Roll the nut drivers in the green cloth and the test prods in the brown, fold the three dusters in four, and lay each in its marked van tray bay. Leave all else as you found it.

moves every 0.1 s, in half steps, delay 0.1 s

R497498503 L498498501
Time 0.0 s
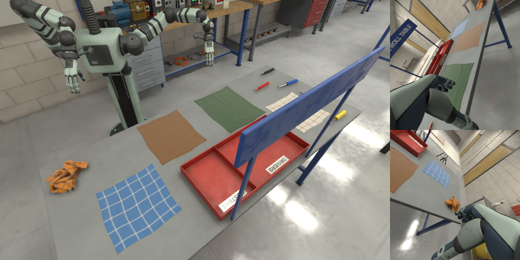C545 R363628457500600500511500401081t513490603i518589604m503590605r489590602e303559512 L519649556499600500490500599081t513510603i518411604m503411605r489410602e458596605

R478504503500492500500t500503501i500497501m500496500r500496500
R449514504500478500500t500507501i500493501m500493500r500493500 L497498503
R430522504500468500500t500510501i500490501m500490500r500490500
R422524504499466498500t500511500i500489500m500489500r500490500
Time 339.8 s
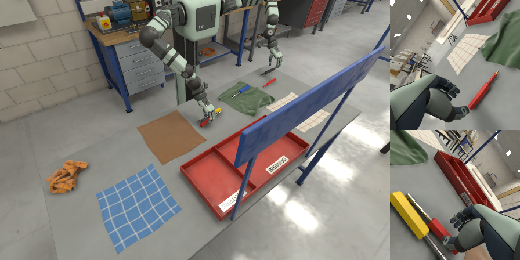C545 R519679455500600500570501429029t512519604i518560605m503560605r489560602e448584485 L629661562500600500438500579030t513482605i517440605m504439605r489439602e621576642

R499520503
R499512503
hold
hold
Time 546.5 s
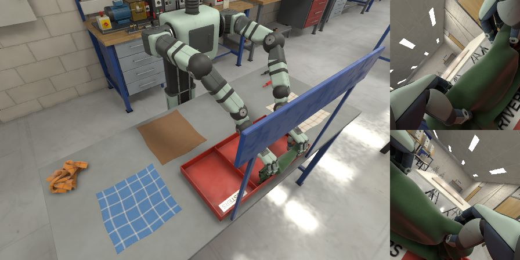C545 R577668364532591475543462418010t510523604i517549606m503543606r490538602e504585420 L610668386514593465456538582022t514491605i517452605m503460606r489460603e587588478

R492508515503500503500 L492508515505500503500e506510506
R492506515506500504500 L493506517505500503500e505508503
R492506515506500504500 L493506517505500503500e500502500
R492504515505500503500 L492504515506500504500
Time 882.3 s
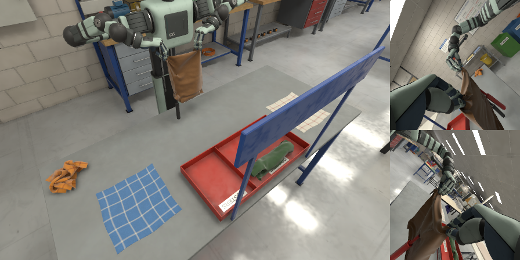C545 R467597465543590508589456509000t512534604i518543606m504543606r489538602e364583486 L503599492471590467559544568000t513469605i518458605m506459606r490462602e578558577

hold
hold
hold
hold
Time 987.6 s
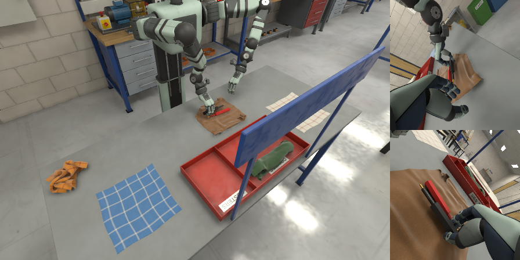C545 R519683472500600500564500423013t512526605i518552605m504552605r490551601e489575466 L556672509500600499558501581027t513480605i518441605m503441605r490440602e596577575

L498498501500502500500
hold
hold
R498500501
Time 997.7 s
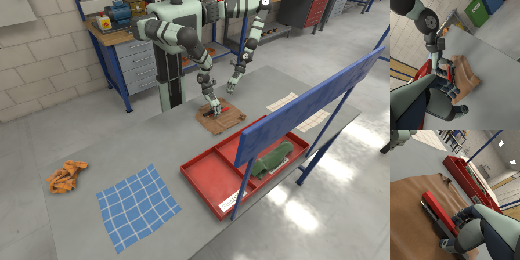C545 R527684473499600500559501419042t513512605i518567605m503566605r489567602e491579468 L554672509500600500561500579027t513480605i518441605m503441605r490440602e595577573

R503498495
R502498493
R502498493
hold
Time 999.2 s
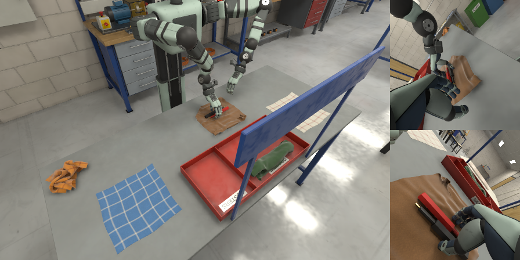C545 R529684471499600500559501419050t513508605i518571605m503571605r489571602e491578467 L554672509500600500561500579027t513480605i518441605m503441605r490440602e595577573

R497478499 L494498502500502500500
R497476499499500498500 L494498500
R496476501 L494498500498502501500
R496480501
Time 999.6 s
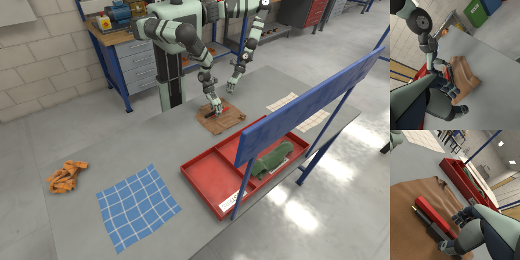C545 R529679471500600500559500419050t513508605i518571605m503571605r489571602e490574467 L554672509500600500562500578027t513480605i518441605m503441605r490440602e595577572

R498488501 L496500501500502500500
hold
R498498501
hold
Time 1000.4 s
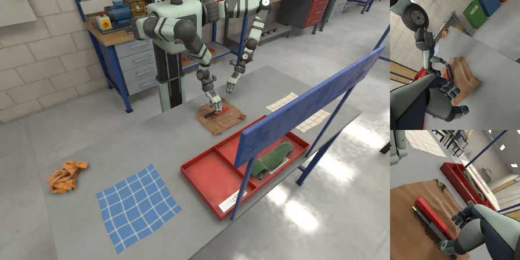C545 R527677472500600500567500426043t513511605i518567605m503567605r489567602e488571465 L553672509500600500564500577031t513482605i518439605m503439605r490439602e595577571

R474494504500470500500t500504500i500495500m500495500r500495500 L489500499499504498500
R477494506502468499500t500504500 L491500499499504498500
R477496507502468499500t500501500i500499500m500499500 L491500499500504500500
R475494506500468500500t500505499i500497499m500498499e462492472 L491500497500506500500
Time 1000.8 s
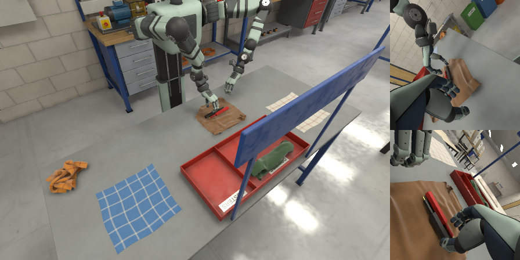C545 R522676473500600500582500443035t513515605i518562605m503562605r489562602e481567460 L551673508500600500566500575032t512483605i518438605m503439605r490438602e595577570

R475494506500468500500t500501500i500499500m500499500 L491500497
R477494506500468500500t500502500i500498500m500499500 L491500499500504500500
R477494506500468500500i500501500 L489498499500504500500
R475494508500468500500 L489498499500504500500
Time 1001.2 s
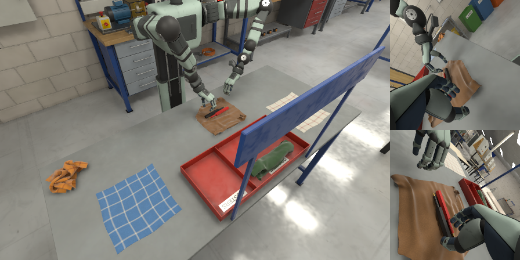C545 R517675474500600500594500465032t513517605i518561605m503561605r489562602e473565454 L550673508500600499569500572032t512483605i518438605m503439605r490438602e595577568

R477494506500470500500i500501500 L489500499502504499500
R477494506500468500500 L491500499502506499500
R477496506500468500500 L491500497500506500500
R483498506502466499500 L489502497500504500500
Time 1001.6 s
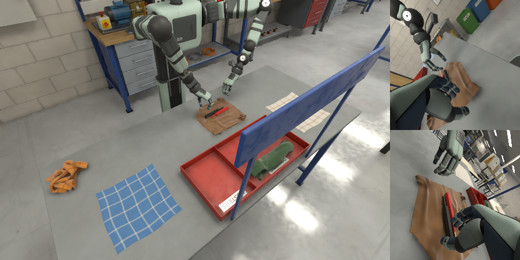C545 R513674475500600500599500485032t513517605i518562605m503561605r489562602e467564452 L549673507500600500571499570032t512483605i518438605m503439605r490438602e595577566

R490502508502464499500 L485504499500506500500
R492504507500464500500 L482504497500506500500
R492504509500466500500 L484502497500506500500
R494504508500466500500 L484502497500506500500
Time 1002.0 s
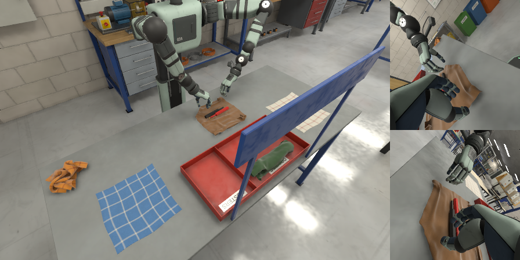C545 R511674476500600500599500514032t513517605i518562605m503561605r489562602e463564449 L545674506500600500575500566032t512483605i518438605m503439605r490438602e594577562

R494504508500464500500 L484502497500506500500
R492504507500464500500 L484504497499506498500
R492502507500466500500 L484504497499508498500
R492502507500466500500 L484502497500508500500
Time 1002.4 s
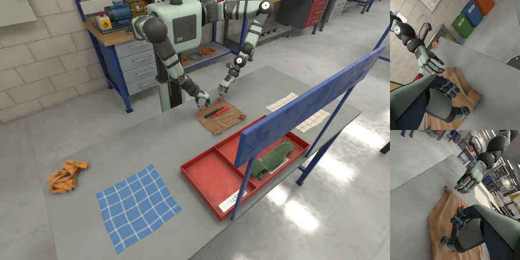C545 R510675478500600500592500540032t513517605i518562605m503561605r489562602e463564450 L542675505501600500578499563032t512483605i518438605m503439605r490438602e593578558

R494504506500464500500 L484502497500506500500
R494504508500464500500 L485504499500506500500
R494502508500466500500 L483504499500506500500
R494502506500466500500 L484502497500506500500
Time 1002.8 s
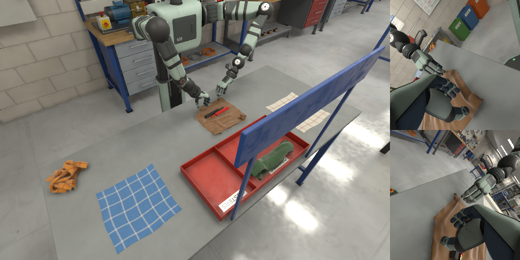C545 R509676479501600500578500563032t513517605i518562605m503561605r489562602e466564451 L539676505501600501581499559032t512483605i518438605m503439605r490438602e593578555

R492504507500468500500 L484502497500506500500
R494502506500480500500
R497500503500492500500
hold
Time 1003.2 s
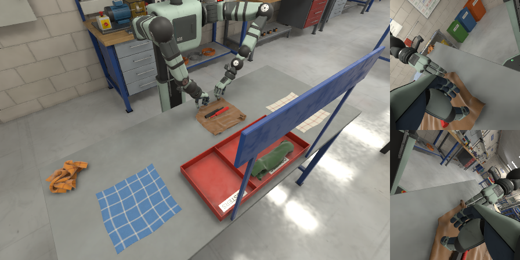C545 R508677480501600500567500574032t513517605i518562605m503561605r489562602e468565452 L538677504501600501583499556032t512483605i518438605m503439605r490438602e592579552

hold
R503502503500494500500 L496508501
R508506506500486500500 L496518501500502500500
R511508507501482502500 L498522501
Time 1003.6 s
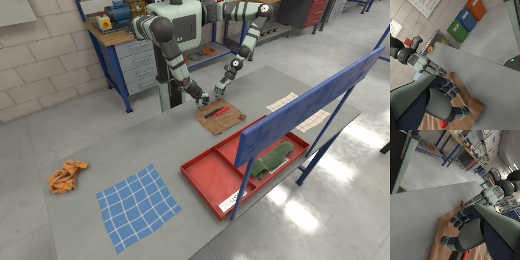C545 R509677480500600500564500577032t513517605i518562605m503561605r489562602e469565452 L537678504501600501583499556032t512483605i518438605m503439605r490438602e592579552

R510506505501484502500e514514504 L498522501
R508506504500490500500 L496518501
R503506503 L498514501
R501506504 L499512503
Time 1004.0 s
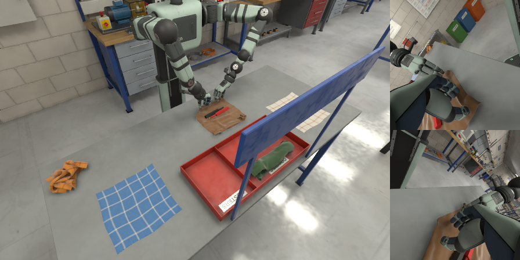C545 R511679481500600500556500583032t513517605i518562605m503561605r489562602e472567453 L537682504501600501583499556032t512483605i518438605m503439605r490438602e591582550

R501506504 L498512501
hold
L498502501
hold
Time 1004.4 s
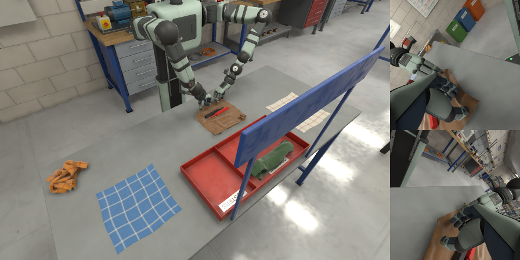C545 R512680482500600500556500583032t513517605i518562605m503561605r489562602e473568453 L537685504501600501583499556032t512483605i518438605m503439605r490438602e591584549

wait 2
L498502501
L498506501
L498506501
L498504501
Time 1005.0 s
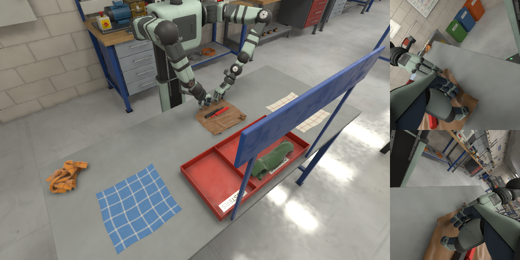C545 R512680482500600500556500583032t513517605i518562605m503561605r489562602e473568453 L537685504501600501583499556032t512483605i518438605m503439605r490438602e591585549

L499506503
L499506503
Lt500499499
hold
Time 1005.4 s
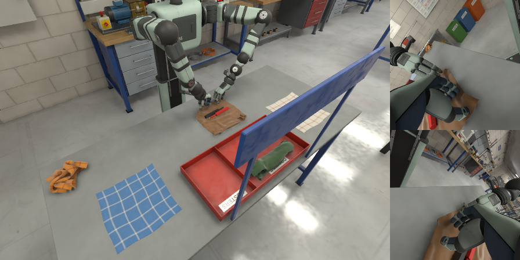C545 R512680482500600500556500583032t513517605i518562605m503561605r489562602e473568453 L537686504500600500583500556032t513483604i518439605m503439605r490438602e591585549

hold
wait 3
L499504503498500501500i499499500m501499500
L501506502499500503500t500500501
hold
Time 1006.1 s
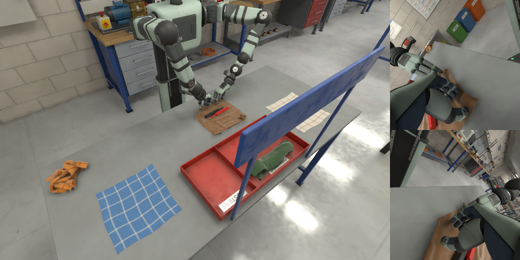C545 R512680482500600500556500583032t513517605i518562605m503561605r489562602e473568453 L537686504499600499583501556032t513483604i517439605m504438605r490438602e591586550

hold
L499506503i501500500m499500500
hold
L499504503
hold
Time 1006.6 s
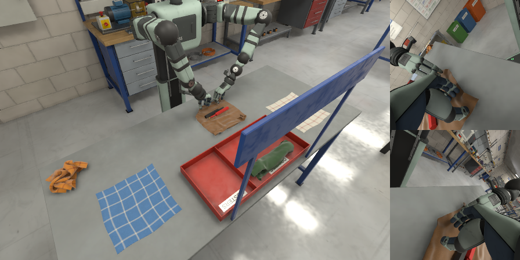C545 R512680482500600500556500583032t513517605i518562605m503561605r489562602e473568453 L537686504499600500583501556032t513483605i518438605m503438605r490438602e591585550

hold
L499504503500500500500
L499506503501500497500
L499506503503500497500
L499504503501500497500
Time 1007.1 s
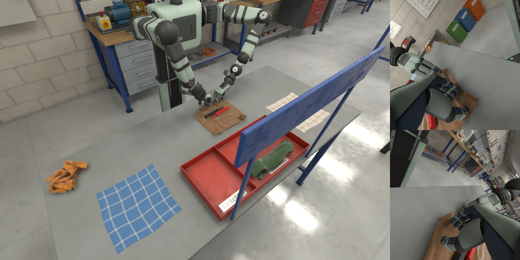C545 R512680482500600500556500583032t513517605i518562605m503561605r489562602e473568453 L537686504501600500583499556032t512483605i518438605m503438605r490438602e591585549

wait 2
L501506502
Lt500501500
Li499500501
hold
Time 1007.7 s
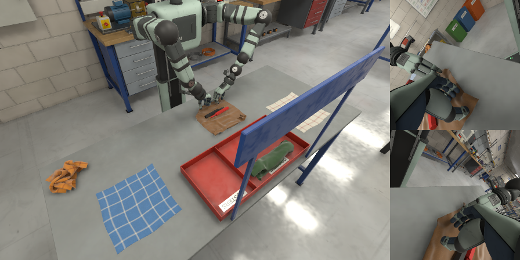C545 R512680482500600500556500583032t513517605i518562605m503561605r489562602e473568453 L537686504501600500583499555032t513483605i517439606m503438605r490438602e591585549

hold
L501506504t500496500i500502500m500503500r500504500
Lt500494500i500506500m500505500r500505500
Lr500505500
Lt500494500i500506500m500505500r500505500
Lt500495500i500506500m500505500r500505500
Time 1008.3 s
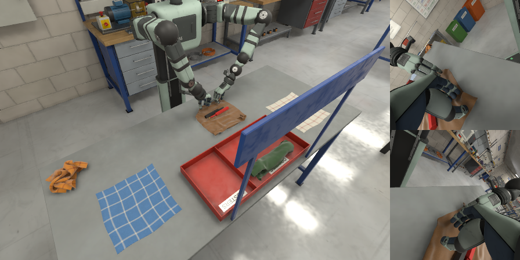C545 R512680482500600500556500583032t513517605i518562605m503561605r489562602e473568453 L537686504501600500583499556024t512479605i517443606m503442605r490443602e591585549

Lt500495500i500506500r500505500
L501504504t500495500i500506500m500505500r500505500
L501506504t500495500i500506500m500505501r500505500
Lt500494499i500506499m500505500r500505500
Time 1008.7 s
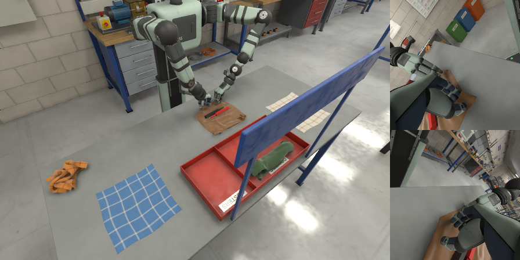C545 R512680482500600500556500583032t513517605i518562605m503561605r489562602e473568453 L537686504501600500583499556013t512474605i517449606m503447605r490448602e591585549

Lt500494500i500507500m500505500r500505500
Lt500495500i500506500m500506500r500505500
Lt500496500i500506499m500505500r500505500
Lt500494500i500506498m500506500r500505500
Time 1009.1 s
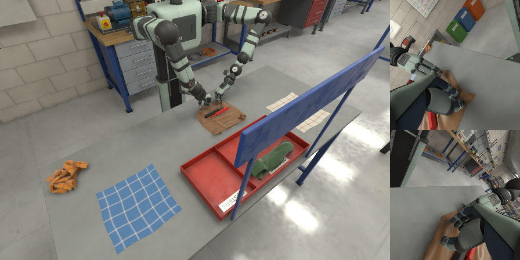C545 R512680482500600500556500583032t513517605i518562605m503561605r489562602e473568453 L537686504501600500583499556002t512469605i517456606m503453606r489454602e591585549

Lt500496499i500502499m500506499r500506500
Lt500498499m500507499
L501506504t501485495i499509497m501505498
Lt503475490i499515494m501506496
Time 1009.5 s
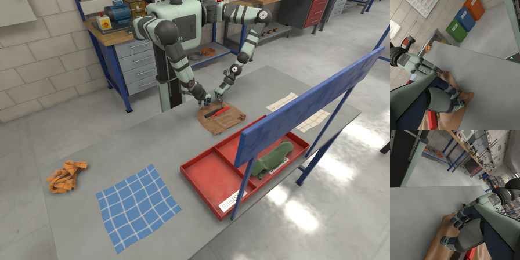C545 R512680482500600500556500583032t513517605i518562605m503561605r489562602e473568453 L537685504501600500583499556000t512469606i518456606m503458606r489461603e591585549

Lt504467484i498519491m502508494
hold
hold
hold
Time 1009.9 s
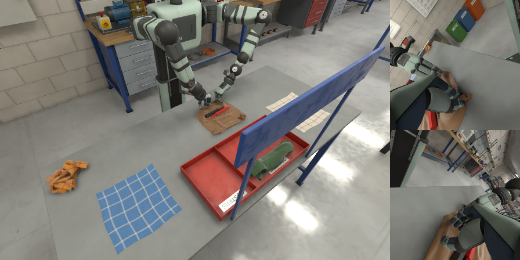C545 R512680482500600500556500583032t513517605i518562605m503561605r489562602e473568453 L537685504501600500583499556000t513468605i518457606m507457606r489462602e591585549

Lm497510495
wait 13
R500504500500496500500t500498500i500502500m500502500r500502500 L497504503
R503508497500492500500 L494502502
R505508496498490501500 L494500500503498501500
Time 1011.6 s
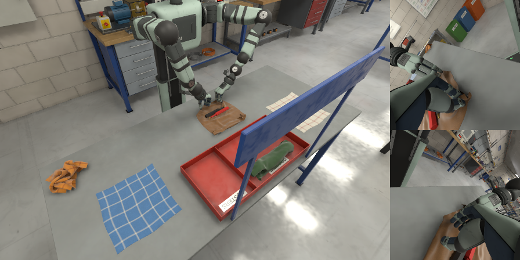C545 R512680482500600500555500583032t513517605i518562605m503562605r489562602e473569454 L537685503501600500583499556000t513468605i518457606m507457606r489462602e591585549

R503508497497490499500 L493498498
R500508500499494498500 L493498498
R498510501 L493496498
R498510501 L493496498
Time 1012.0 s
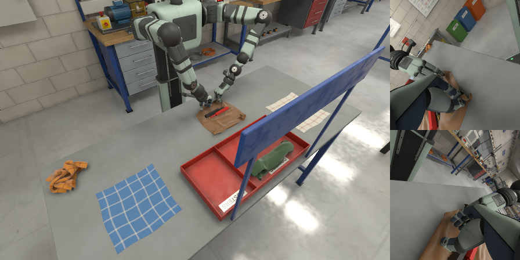C545 R513682481500600500550500587036t513515605i518564605m503563605r489564602e475571454 L536685503501600501583499556000t513468605i518457606m507457606r489462602e590585548

R498510501 L494496500
hold
hold
L498500501
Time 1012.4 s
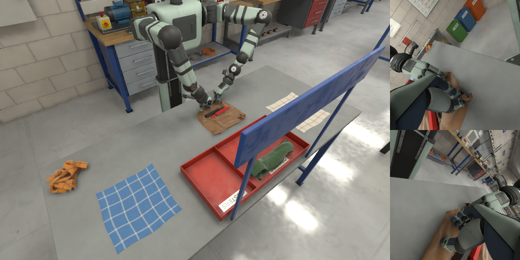C545 R513684481500600500550500587036t513515605i518564605m503563605r489564602e475573454 L535685503501600501583499556000t513468605i518457606m507457606r489462602e590584547

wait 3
R498500501
R498502501
R496506501
R496506501
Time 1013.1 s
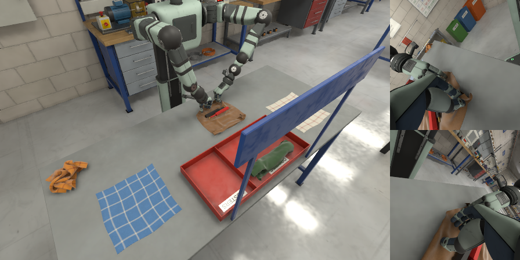C545 R513685481500600500550500587036t513515605i518564605m503563605r489564602e476573454 L535685503501600501583499556000t513468605i518457606m507457606r489462602e590585547

R498504501
R498506501
hold
hold
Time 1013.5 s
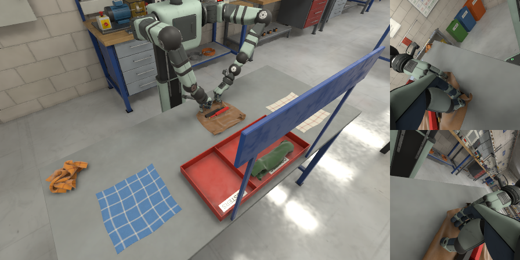C545 R513685481500600500550500587036t513515605i518564605m503563605r489564602e476574454 L535685503501600501583499556000t513468605i518457606m507457606r489462602e590585547

R498504501m500501500
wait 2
L498498501
hold
Rt500501500
hold
Rt500504500i500497500m500498500r500497500
Rt500505500i500495500m500496500r500495500
Rm500495500r500495500
Rt500505500i500496500m500496500r500495500
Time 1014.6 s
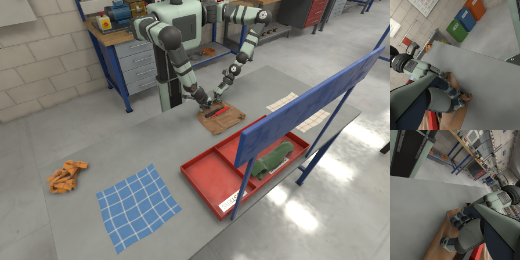C545 R513685481500600499550500587032t513516605i518560605m503561605r489561602e476573454 L535685503501600501583499556000t513468605i518457606m507457606r489462602e590585547

Rt500505500i500496500m500496500r500495500
Rt500505500i500496500m500496500r500495500
Rt500505500i500496500m500496500r500495500
Rt500506500i500495500m500496500r500495500
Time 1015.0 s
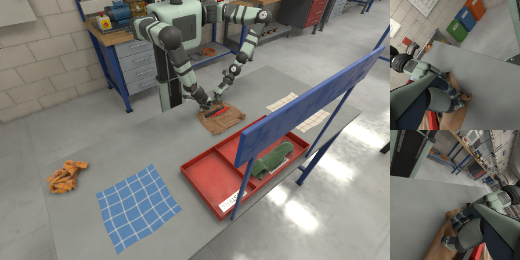C545 R513685481500600499550501587025t512519605i518556605m503556605r489555602e476573454 L535685503501600501583499556000t513468605i518457606m507457606r489462602e590585547

Rt500506500i500495500m500495500r500495500
Rt501506500i500495500r500495500
R498504501t501507499i500495500m500495500r500495500
Rt501507499i500494500m500495500r500494500
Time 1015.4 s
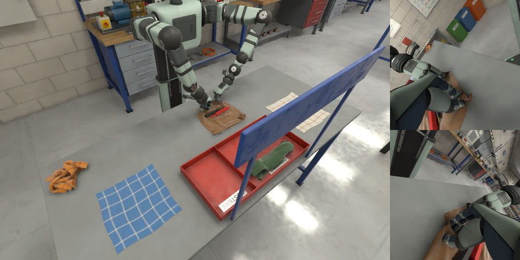C545 R513685481500600499550501587017t512522605i518552605m503551605r489550602e476573454 L535685503501600501583499556000t513468605i518457606m507457606r489462602e590585547

Rt501507500i500494500m500495500r500494500
Rt500505500i500494500m500495500r500494500
Rt500505500i500493499m500495500r500494500
Rt500506499i500492498m500495500
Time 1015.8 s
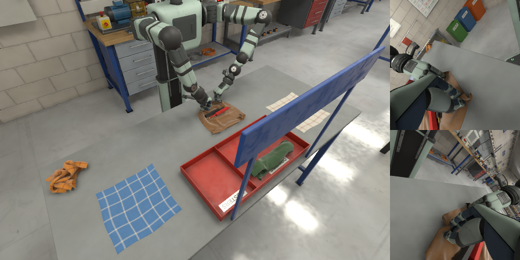C545 R513685481500600500550500587005t513528605i518547606m503546605r489543603e476573454 L535685503501600501583499556000t513468605i518457606m507457606r489462602e590585547

Rt500507500i500492498m500495500
Rm500494500
Rt501506498i499497499m500498499
Rt502519493i498489496m501493497
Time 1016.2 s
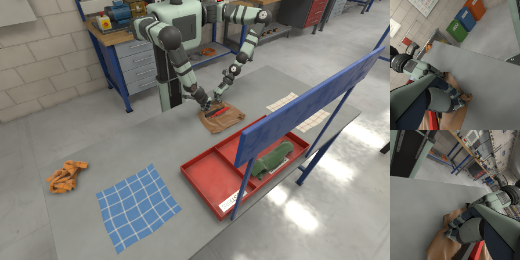C545 R513685481500600500550500587000t512531606i518542606m503541606r489539603e476573454 L535685503501600501583499556000t513468605i518457606m507457606r489462602e590585547

Rt504529487i497483492m501490495
Rt504533484i498481490m501489494
R496506499i498482491
Rt504532484
hold
